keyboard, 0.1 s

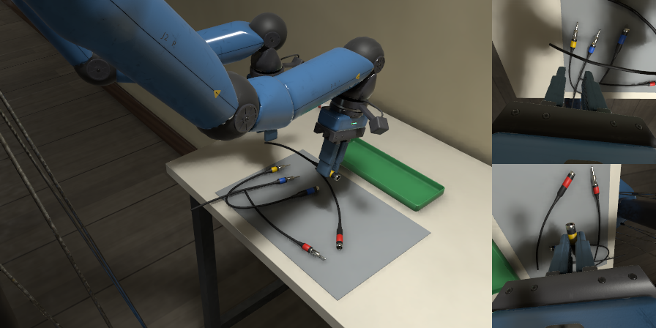R 151 594 778, -22 96 -18, -74 -29 -61, 12. L 34 590 912, -1 100 0, 46 0 -89, 28. Base. Camera 1570, -1 60 80, 100 2 0

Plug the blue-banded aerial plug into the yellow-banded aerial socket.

R> d2 r1 s1 k1 e4 j1 x12 L> d1 f2 s1
